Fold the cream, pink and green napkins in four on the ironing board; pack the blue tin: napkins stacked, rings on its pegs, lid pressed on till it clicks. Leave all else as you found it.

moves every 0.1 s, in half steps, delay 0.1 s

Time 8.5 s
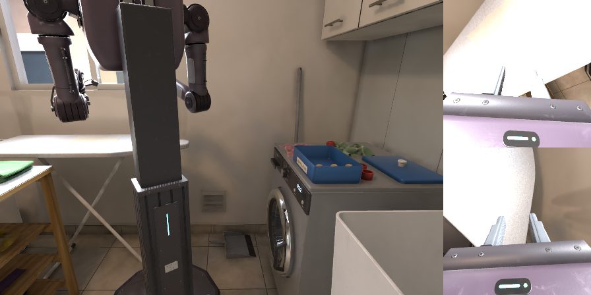C517 R396549581470589535514468594040e474526503 L324549552483590541567541438040e372525451

R468522450497484493500 L496522510485548518500
R470524450497484493500 L496522510485546518500
R468524450497484493500 L496522510487546518500
R468524450497484493500 L496522512487546518500
R471522455499484496500 L496522510485544518500
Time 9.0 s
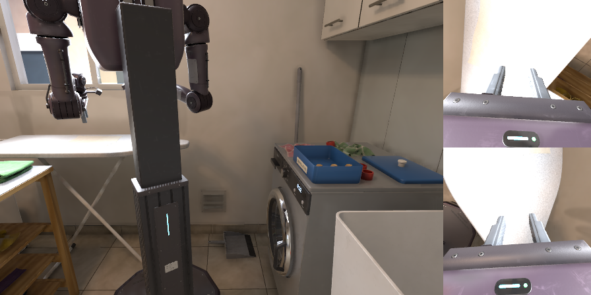C517 R387556567471592528498470595040e476526505 L322556555485592535525538411040e365524456

R483512471498490498500 L499512504490528511500
hold
hold
L502498498
hold
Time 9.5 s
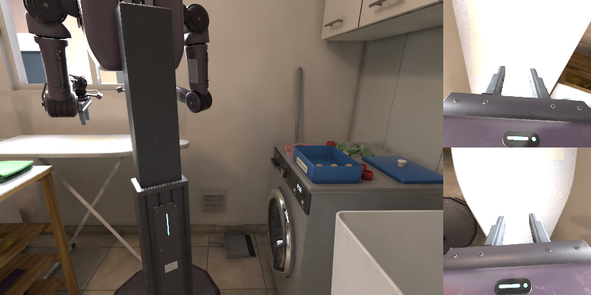C517 R383559562472592526492471595040e475526505 L322559556485593532507533406040e361523458

hold
hold
L503498496
hold
hold
R502500498
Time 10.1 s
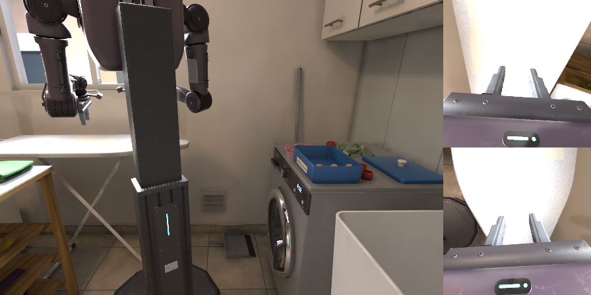C517 R383559562472592526492471595040e475526505 L322559556485593532507533406040e361523458

hold
B501503499
B506510496
B513521491
B519532486
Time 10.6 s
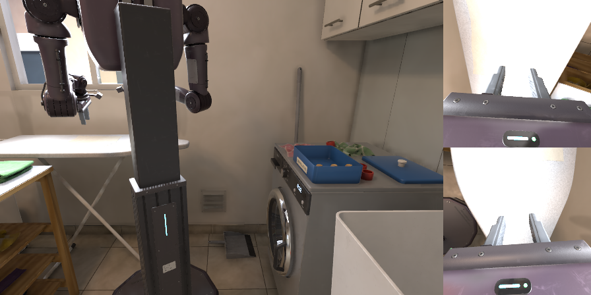C517 R382558563471592526493471595040e474526505 L321558557485593532506534406040e359523458

B524542481
B528548478
B531552477
B532553476
B532552476
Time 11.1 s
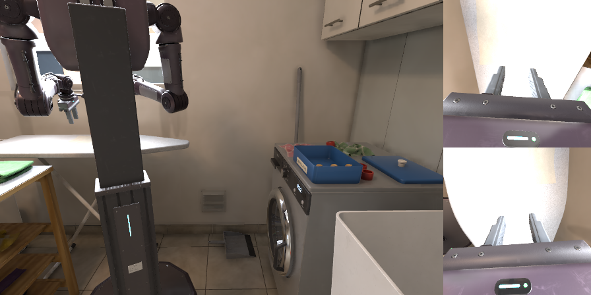C517 R360559568474592528500471596040e450526503 L298559567488593533499533406040e332523464

B529549477
B526543480
B521535484
B516526488
B509516493
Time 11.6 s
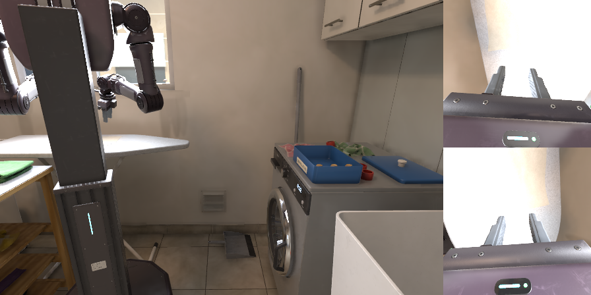C517 R341559574476592530507471595040e425526502 L279559578491594534492533406040e304523473

hold
hold
hold
hold
hold
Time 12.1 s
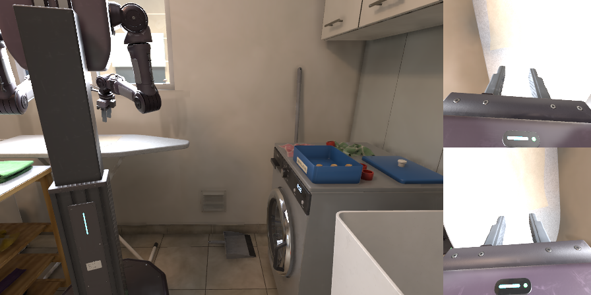C517 R341558574476592530508471595040e421526502 L279558578490593534491534406040e300523475

hold
hold
hold
hold
hold
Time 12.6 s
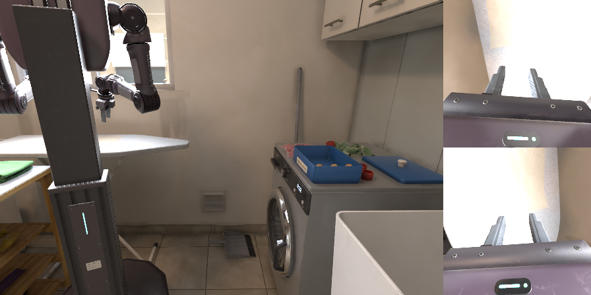C517 R340559575476592530508471595040e421526502 L278559579491593534491533406040e300523475

R506534501489500492500 L504534501488502498500
R508570503479500482500 L504570503475504494500
R506584503475498480500 L501584506471504493500
R508582503473498481500 L501582506471502493500
R508580499473500481500 L504580503471502493500
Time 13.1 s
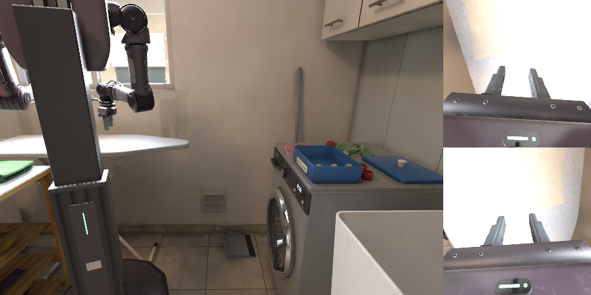C517 R341574575488598515504485599040e414525505 L279573580495598517490517402040e298520482

R511574498477500482500 L506572499473504493500
R509558497486500487500 L503556496482502497500
R504540499493500495500 L503540496492502499500
R502530498 L503532496
R502524498500500500492 L503524496500500500492
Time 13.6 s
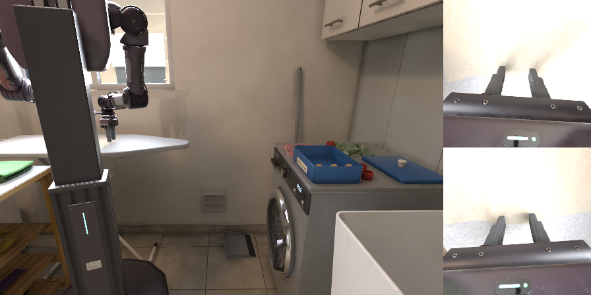C517 R343590576500600500503500600040e406523512 L279590580500600500488500401040e294513495

R503516496 L501514496500498500500
R502506498500502500490 L501506496500496500490
R502508498500504500500
L501508496500498500500
R503508496500504500490 L503508496500496500490
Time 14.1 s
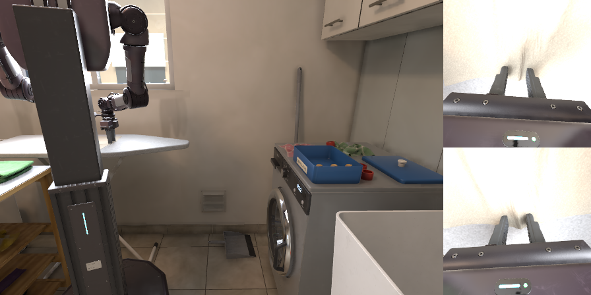C517 R343592576500600500505500600030e406523514 L279592580500600500490500400030e293512497

R503510496500504500490 L503508496500496500490
R502510498500504500490 L502510498500496498490
R502510498500502500490 L502510498500496498490
R504510501500502500494 L502510498500498500494
R504512501500504500494 L502510498500498500494
